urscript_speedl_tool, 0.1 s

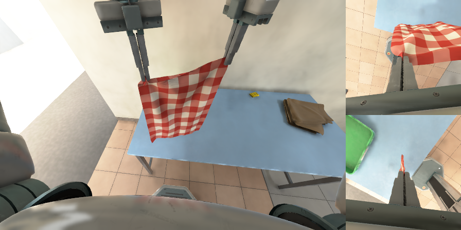R 194 207 407, 1 100 0, 33 0 -95, 2. L -86 207 312, 4 99 -13, 95 0 32, 2. Base. Head 5 52. Camera 779, 0 79 61, 100 0 0

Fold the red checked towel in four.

speedl(in_tool([0.000, 0.000, 0.000, 0.00, 0.00, 0.00]), a=5) # right
rq_move(255) # right
speedl(in_tool([0.000, 0.000, 0.000, 0.00, 0.00, 0.00]), a=5) # left
rq_move(255) # left
set_base([0.000, 0.000, 0.00])
set_head([0.00, 0.00])
